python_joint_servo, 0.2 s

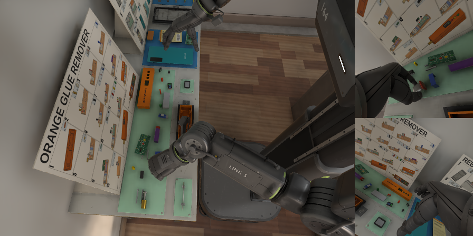R joints -10 61 -27 130 19 -53 61, 376 -227 144, 0 21 -98, 100 0 0, 81, tips 13 -10 103, 18 89 104, 3 90 105, -11 90 102, -24 88 86. L joints -7 8 -28 101 -26 -69 57, 413 129 20, 0 0 -100, -92 -39 0, 8, tips 13 -24 104, 13 -53 105, 6 -37 60, -8 -33 54, -18 -33 48. Torso joints 920. Base. Camera 369 298 687, 1 -45 -89, -100 -6 2
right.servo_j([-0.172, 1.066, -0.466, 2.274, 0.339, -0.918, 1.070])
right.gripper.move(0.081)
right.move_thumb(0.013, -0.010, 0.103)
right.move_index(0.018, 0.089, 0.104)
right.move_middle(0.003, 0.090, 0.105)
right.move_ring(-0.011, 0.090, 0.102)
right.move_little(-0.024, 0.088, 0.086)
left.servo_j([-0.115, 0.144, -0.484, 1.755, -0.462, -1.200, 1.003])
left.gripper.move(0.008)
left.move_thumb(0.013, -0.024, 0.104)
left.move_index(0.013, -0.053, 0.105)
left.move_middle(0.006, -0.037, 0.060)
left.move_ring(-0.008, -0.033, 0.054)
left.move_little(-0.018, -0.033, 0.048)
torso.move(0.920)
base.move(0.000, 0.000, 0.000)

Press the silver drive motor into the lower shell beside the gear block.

right.servo_j([-0.173, 1.066, -0.465, 2.274, 0.338, -0.917, 1.071])
left.servo_j([-0.116, 0.144, -0.484, 1.756, -0.462, -1.200, 1.003])
left.gripper.move(0.000)
left.move_thumb(0.014, -0.039, 0.100)
left.move_index(0.015, -0.040, 0.101)
left.move_middle(0.006, -0.037, 0.059)
left.move_ring(-0.008, -0.033, 0.052)
left.move_little(-0.017, -0.033, 0.047)
